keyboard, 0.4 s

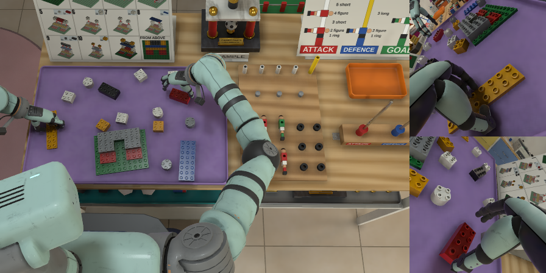R -78 1093 556, 0 100 0, -93 -1 36, 76, tips 13 -5 104, 20 84 105, 5 84 105. L -477 1142 444, 3 99 -16, -99 0 -16, 18, tips 14 -17 91, 14 -59 91, 5 -36 62. Base. Camera 1949, 0 94 35, 100 0 0

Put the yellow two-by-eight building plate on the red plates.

R> x1 L> x15 thumb 0 -5 -1 index 1 3 -1 middle 0 0 -1
